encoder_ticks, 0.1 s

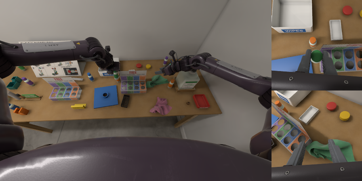R joints 73 53 -89 85 -35 7 -104, 634 -171 189, 44 54 -71, 71 -70 -9, 50. L joints 99 37 -113 97 -53 -20 -38, 615 147 219, 52 -3 -85, -7 -100 0, 23. Torso joints 824. Base. Head 0 57. Camera 127 -1 720, 54 0 -84, 0 -100 0
2873,2652,1039,3021,1654,2124,869,50,3178,2466,761,3146,1443,1815,1621,23,824,0,0,2048,2049,2701

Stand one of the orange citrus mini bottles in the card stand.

2861,2680,1050,3076,1655,2029,953,50,3173,2387,762,3109,1457,1829,1619,20,824,0,0,2048,2048,2701
